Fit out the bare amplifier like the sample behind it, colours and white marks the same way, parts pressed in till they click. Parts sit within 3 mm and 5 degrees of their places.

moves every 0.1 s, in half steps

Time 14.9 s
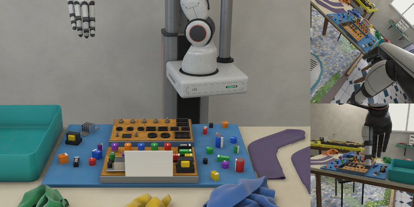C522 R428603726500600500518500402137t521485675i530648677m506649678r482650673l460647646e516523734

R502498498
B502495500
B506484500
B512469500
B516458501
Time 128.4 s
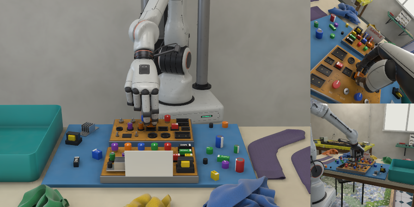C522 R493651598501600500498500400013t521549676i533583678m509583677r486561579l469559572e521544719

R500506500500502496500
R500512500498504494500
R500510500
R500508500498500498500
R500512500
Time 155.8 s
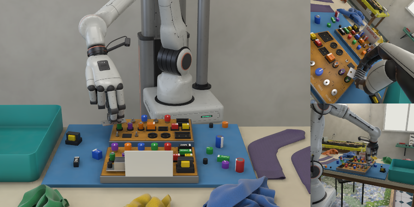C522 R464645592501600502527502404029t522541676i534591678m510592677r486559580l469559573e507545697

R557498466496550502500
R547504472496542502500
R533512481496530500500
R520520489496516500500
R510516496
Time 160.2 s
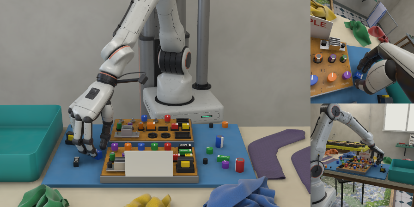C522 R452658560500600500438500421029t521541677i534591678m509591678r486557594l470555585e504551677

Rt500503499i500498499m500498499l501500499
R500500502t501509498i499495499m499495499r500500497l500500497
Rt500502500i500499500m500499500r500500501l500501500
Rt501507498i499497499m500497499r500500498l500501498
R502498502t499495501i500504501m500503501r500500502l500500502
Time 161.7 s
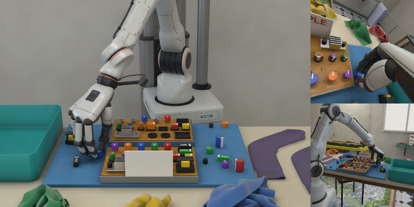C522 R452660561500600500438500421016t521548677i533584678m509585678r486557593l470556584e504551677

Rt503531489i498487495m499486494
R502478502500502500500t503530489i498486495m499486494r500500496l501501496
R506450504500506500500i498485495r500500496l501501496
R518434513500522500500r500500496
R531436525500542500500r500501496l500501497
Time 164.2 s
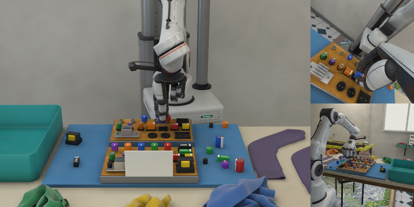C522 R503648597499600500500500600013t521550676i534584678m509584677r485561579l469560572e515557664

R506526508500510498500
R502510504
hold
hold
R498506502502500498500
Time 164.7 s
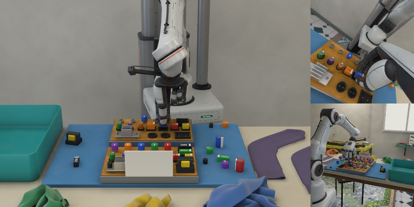C522 R503651598500600500502500600013t521550676i534584678m509584677r485561579l469560572e515557663

R498512500
R498512500
R500506502
hold
hold
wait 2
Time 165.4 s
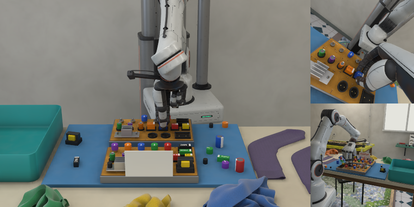C522 R503653598501600501502499600013t521550676i534584678m509584677r485561579l469560572e514558662

hold
R498498502
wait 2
R500508504
R500516504
R500516504t504529489
R498520504
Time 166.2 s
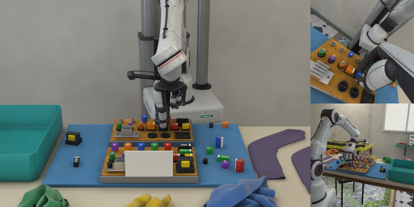C522 R503654598500600501502499600013t521550676i534583678m509584677r485561579l469560572e514558662

R498520504
hold
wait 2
R500508502
R498500502
R498498502
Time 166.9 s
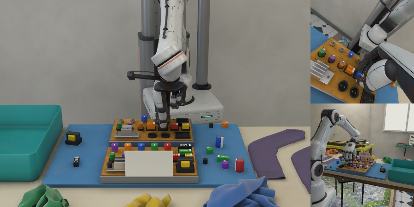C522 R503654598501600501502499600013t521549676i534583678m509584677r485561579l469560572e514558662

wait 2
R498498502t503522492i498490496m499490495
Rt501508498i499496499m500496499
R498496502t500499500i500501500m500501500
R500492502t500499500i500501500m500501500
R504472498500494500500t500499500i500502500m500502500
R512452492500486500500t500498500i500502500m500502500
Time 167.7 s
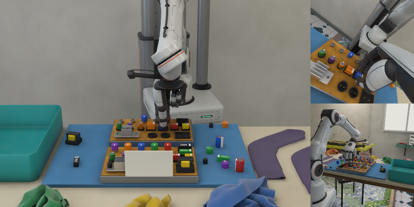C522 R503651597501600501500499600017t521547676i534586678m509586678r485561579l469560572e515558662

R529458477500468500500i500502500r500500501l500500501
R545474462500450502500i500502500m500502500r500499502l500499502
R557490456500442502500t501499500r500497509l501497508
R557498454498440500500t501499500r500498506l502495507
R557500454498438500500r501496506l501498507
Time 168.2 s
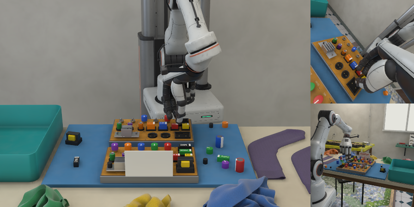C522 R515645587500600501458499591022t521545677i534588678m509588678r485558586l469556578e523560659

R557498454498438500500r500499507l500501504
R555498454498440500500l500501504
R555500454498440500500
R555502456498440500500
R555508456496440498500r500500501l501499501
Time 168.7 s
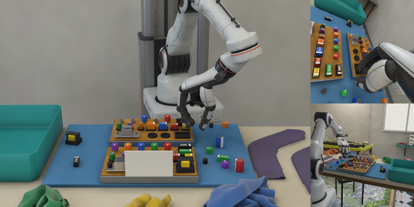C522 R530646574499600502415498552023t521545677i534588678m509588678r486557593l469556584e533562658

R547524460496446498500
R539538467498456498500
R525542479498472498500
R510536492496488498500
R502520500496496498500
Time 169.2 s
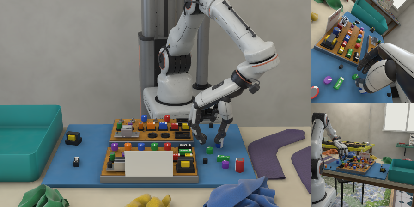C522 R539655567499600501402499520023t521545677i534588678m509588678r486557594l470555584e538563658

hold
hold
hold
R498512498t500498500i500502500m500502500
R498524498
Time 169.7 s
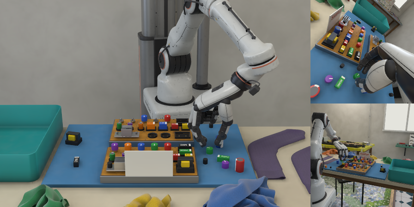C522 R539657566500600500402500520023t521544677i534588678m509589678r486557594l470555584e538563658

R498524500
R498514502
R498506502
hold
hold
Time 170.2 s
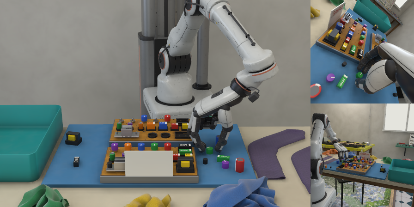C522 R539661566500600500402500520026t521543677i534590678m509590678r486557594l470555584e538564657

R500502502t500503500i500498500m500497500
R500504502t500505500i500496500m500495500
Rt500505500i500496500m500495500
Rt500504500i500495500m500495500
R498498500t500504500i500495500m500495500
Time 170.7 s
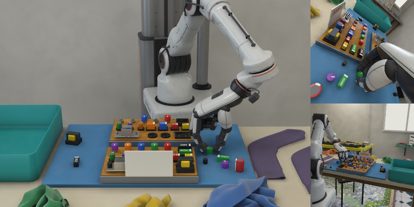C522 R539661566500600500402500520016t521548677i534585678m509584678r486557594l470555584e538564657

Rt500504500i500495500m500495500
Rt500499500i500495500m500500499
R498494502500498500500t501511496i499496498m500495497r500500498l501500499
R496470504500496500500t502522492i498491496m499490495r500500496l501500496
R492444510500490500500t502524492r500500496
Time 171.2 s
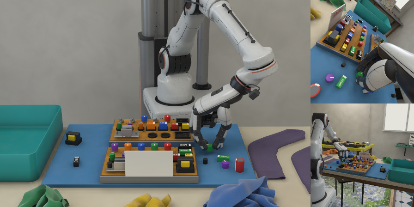C522 R539657567500600500402500518011t522550676i534582678m509582677r486557591l470556582e538563658

R479436525500470500500t502520494r500500496l501501496
R463442539500450500500t502520493i498490496r500500496l501501496
R456460550500442500500t502522492i497488496m500489495r500501496
R456478550498438500500t502525490i497487495m500488494r500501496l500501497
R454492552500436500500t502527490i497486495m500487494r500501496l500501497
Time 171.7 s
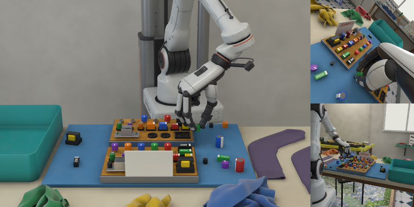C522 R529646578501600500406501467010t522552676i534583678m509582677r486557585l470557577e527548683

R454496552500436500500t502526490r500501496l500501497
R454498552498438500500r500501496l500501497
R454496554498436500500
R456498550498440500500r499502498l500501498
R458498547498442500500
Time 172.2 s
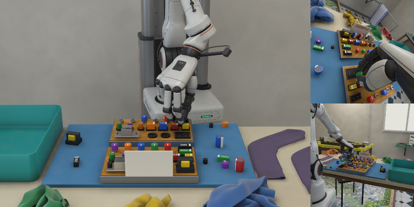C522 R517646591501600501441501419010t522552676i534583678m509582677r486559581l469559573e517544713

R461498543500448500500
R467498535500458500500r500502499
R471498531498464500500
R475498527498468500500
R477498525500468500500
